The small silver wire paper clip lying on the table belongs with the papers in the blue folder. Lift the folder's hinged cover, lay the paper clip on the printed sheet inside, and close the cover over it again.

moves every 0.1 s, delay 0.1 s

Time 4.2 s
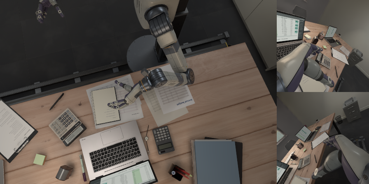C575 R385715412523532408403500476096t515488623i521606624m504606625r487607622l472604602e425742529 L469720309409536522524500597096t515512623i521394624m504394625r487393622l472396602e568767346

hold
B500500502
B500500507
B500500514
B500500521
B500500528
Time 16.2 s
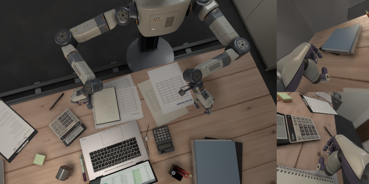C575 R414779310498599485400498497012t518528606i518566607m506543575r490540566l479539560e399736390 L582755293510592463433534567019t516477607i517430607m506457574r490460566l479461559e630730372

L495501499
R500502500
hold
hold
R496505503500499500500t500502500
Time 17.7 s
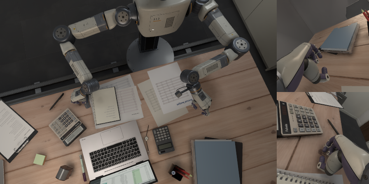C575 R410790313501599484400501495005t518532606i518562607m506543574r490540566l478539560e397734395 L581756293511593465434534568019t516477607i517430607m506457574r490460566l479461559e629728371

R500502500
R500503500
Ri500501501
R500504500
Ri499501501
hold
Rt499498502i499502502
L499500499
Rt500503501i500496501
Rt500504501
R500504500t500504500i501495500
Ri501495500
Rt500502500i501495500
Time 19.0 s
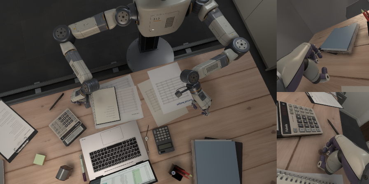C575 R410790313501599484400501495000t518536606i519557607m506543574r490540566l478539560e397734395 L581756293511593465434534568019t516477607i517430607m506457574r490460566l479461559e629728371

Ri500496500
Rt500499499i500499499m500500499l500500499
Rt500501498i500497498m500500498r500501498l500500498
Rt501504497i501495497m500500497r500500497l501500497
R501504500i501496498m500500497r500500497
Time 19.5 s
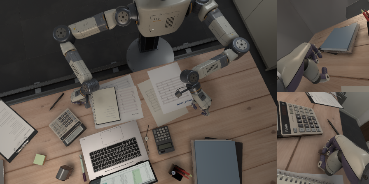C575 R410790313501599484400500495000t518535605i519555607m507543573r490540564l478539558e397734395 L581756293511593465435534568019t516477607i517430607m506457574r490460566l479461559e629728371

Rt501506498i501495498m500500497r500500497l501501497
Rm500500497r500500497
hold
Rt500505498m500500497r500500497l500500498
hold
R501503500m500500497r500501497l500501498
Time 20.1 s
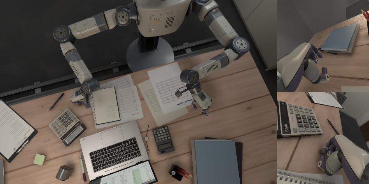C575 R410790313501599484400500495000t518536605i519556607m507544568r490540559l479540554e397734395 L581756293511593464434534568019t516477607i517430607m506457574r490460566l479461559e629728371

R501500500
R500494500m500500497l500501498
R500483499
R502473499500499500500m500501498r499501499l500501498
R508467494499495500500t500503499i500497499l500501499
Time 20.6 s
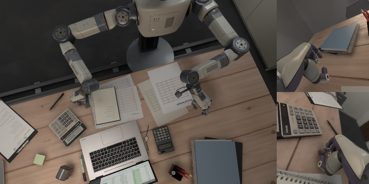C575 R410785313502599484400501495000t517535606i519555607m507544564r490541557l478541552e397733396 L581756292511593465434534568019t516477607i517430607m506457574r490460566l479461559e629728371

R515466488498491500500m500501501r500501500l500500501
R523475482497487500500m500500502r500500502
R528485478496484500500l501499502
R530490477496482500500m500500502
R531491477496482500500
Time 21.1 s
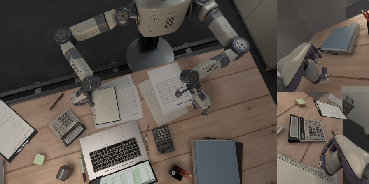C575 R421772304505598480404500473000t517535606i519555608m507544565r490542558l478541553e399736390 L581756292511593465434534568019t516477607i517430607m506457574r490460566l479461559e629728371

R533492479496482500500
R534491481496482500500
R536490483495482500500
R538490484495482500500e508503487
R539491485496482500500
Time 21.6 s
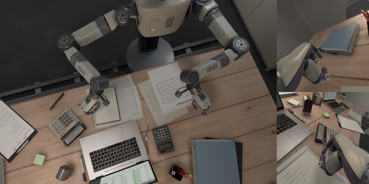C575 R440767293512596476418496443000t517535606i519555608m507544566r490542559l479541553e403739382 L581756292511593465434534568019t516477607i517430607m506457574r490460566l479461559e629728371

R539491487496482500500 L500501499
R539491488496482499500 L502504494e500498499
R539490490496483499500e505503492 L504507488e498492499
R541490493496483500500e510504487 L505510481e495486499
R542490496496482500500 L507513476e494492497
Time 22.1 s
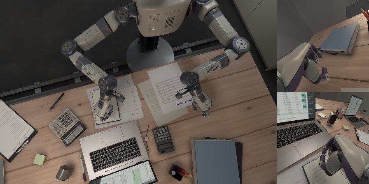C575 R461761287521595475441491419000t517535606i519555608m507544566r490542559l479541553e409741375 L582758289512593465434534568019t516477607i517430607m506457574r490460566l479461559e628724371

R543490497496482500500 L509516471e492502496
R542489498496482500500 L509518468
R542490500496482500500 L510518467
R541490501496482500500 L509518467
R542490504496482499500 L509517468
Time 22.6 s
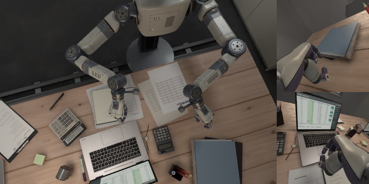C575 R485756286528593476472485405000t517535606i519555608m507544566r490542559l479541553e415743367 L587767272511593465434533568019t516477607i517430607m506457574r490460566l479461559e621727367

R542490507496483499500 L508516471
R541491510496483500500 L507514475
R539491511496483500500 L506512478
R536491510497484500500 L506510481
R532492509497485499500 L505509484499500500500
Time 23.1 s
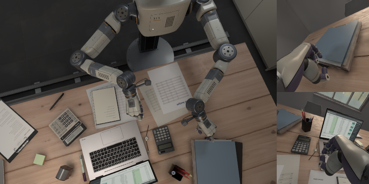C575 R507750290535591480503478403000t517535606i519555608m507544566r490542559l479541553e422744361 L591774258511593465434533568019t516477607i517430607m506457574r490460566l479461559e610731364

R526495507498488499500 L504507487
R518496505498492500500 L502505491
R510497503499496500500t501502499r500500501l500500501 L501503495
hold
hold
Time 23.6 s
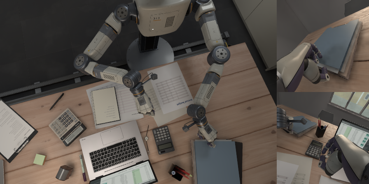C575 R518748293538591483518474405000t517535606i519555608m507544566r490542559l478541554e425745358 L592777253511593464434534567019t516477607i517430607m506457574r490460566l479461559e606733363

hold
hold
L500503498
L501506496
L500505494
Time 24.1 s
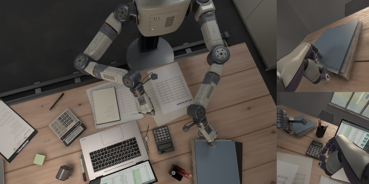C575 R518748293538591483518474405000t518535606i519555608m507544566r490542560l478541554e425745358 L592778252511593464434534567019t516477607i517430607m506457574r490460566l479461559e604734362

L500502494
L500500496
R500500500 L500499498499500500500
L500494499494500501500
L501489501489500501500t501500500e520492503
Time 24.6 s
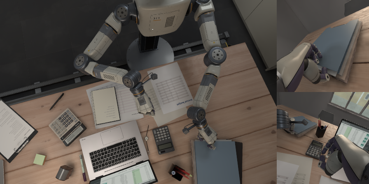C575 R518748293539591483518474405000t518535606i519555608m507544566r490542560l478541554e425745358 L592778250511592463434535567019t516477607i517430607m506457574r490460566l479461559e603734362

L501487502485498502500e521491504
L501488503483496503500e516489504
L501489503482495503500e510487503
L502488502482495502500t501499499e504487501
L502490502482495503500e501492500
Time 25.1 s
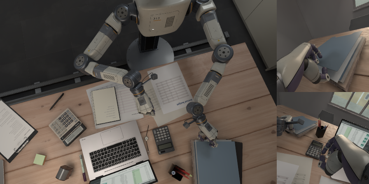C575 R518748293539591483518474405000t518535606i519555608m507544566r490542560l478541554e425745358 L593772250511578438429550550019t517477607i517430607m506457574r490460566l479461559e610728364

L502490502482494503500e498495499
L503490503482494503500e493495498
L502489503483494503500e492498497
L503489502483493504500e489499498
L503490502483493504500e484499496
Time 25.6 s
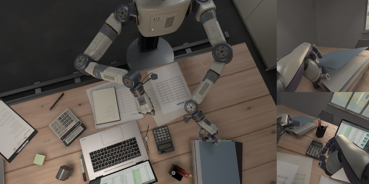C575 R518748293539591483518474405000t518535606i519555608m507544566r490542560l478541554e425745358 L594765251515554417422558524018t517476606i517430607m506457574r490460566l479461559e607726363

L503490502483493504500e482499496
L504490502483493504500e484504497
L505490502483492505500t499500500e482510496
L505491501483492505500e480513497
L504491501484492504500e479514498
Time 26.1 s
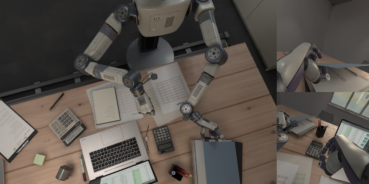C575 R518748293538591483518474405000t518535606i519555608m507544566r490542560l478541554e425745358 L597758252524527407416554495018t517476606i517430607m506457574r490460566l479461559e598729361

R501501499 L504490501485492504500e479516499
R510503493499501500500 L506489496493496503500
R520505487498501499500 L509486490502501501500
R530509481498502499500 L515477490508505501500t501500501
R536511477498503499500 L521471494510508503500
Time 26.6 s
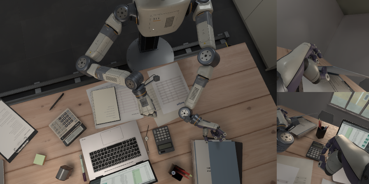C575 R523750289539590481517473405000t518535606i519555608m507544566r490542560l478541554e432747353 L600752249528517406414549483018t516477606i517430607m506457574r490460566l479461559e596728361

R540511474497503499500t500503499 L525469497508510506500
R541511474496503499500i501496498r500500499l501500499 L524475498504512508500
R541512473496504498500t501504498m500500499r500501498 L524478498502513510500
R541512473497504498500t501505498i501495497m500500498l500500498 L526481498501514510500
R541511473497504499500t501506497r500501498l500501498 L529482498499513510500
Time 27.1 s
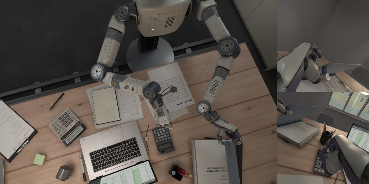C575 R545756275540588474511468406000t518535606i519555608m507545566r490542558l479541553e454751345 L612738247505528404408538506019t517477607i517430607m506457574r490460566l479461559e618712368

R541511473496504499500i501495497m500500498r500501498 L529485499498512509500t500500499
R540512473496503498500 L522490499498508507500e519492512
R540512473496503498500t500507497i501494497 L514494499499504505500
R540512473497504498500e548489496 L506497499
R541512473497504499500e547477497
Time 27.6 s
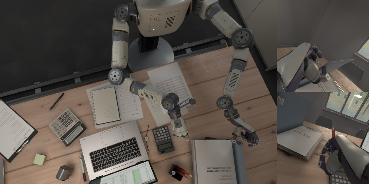C575 R567762260540586467504463407000t518535607i519554607m507545563r490543556l478542551e479749341 L623732246487525404405526519019t517477606i517430607m506457574r490460566l479461559e628708373

R538510474496503499500e548475499
R533509477497503498500e548479504
R526507481498503498500t501508496i501495498m500501499e545481507
R519505486498502499500e539486508
R510501492
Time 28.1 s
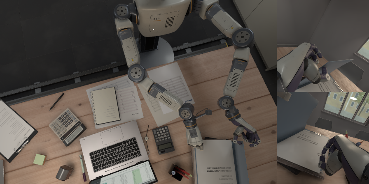C575 R584767247540583462499459409000t517535607i519554607m507545563r490543556l478542551e504738343 L623732246487525404405526519019t517477606i517430607m506457574r490460566l479461559e628708373

R503500497499501500500
Rt501506496i500497498
Rt501504497i500498499m500499501
R501502500m500499503r500499501l500499501
R502511498r500499502l501499502
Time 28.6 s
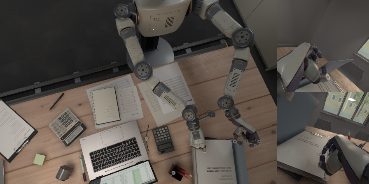C575 R586768246540583460498458410000t518535607i519555608m507545563r490543556l478542551e506738344 L623732246487525404405526519019t517477606i517430607m506457574r490460566l479461559e628708373

R503520496m500500503e515503506
R502521496e514502506
R501517498e509501505
R500512500
R500508500
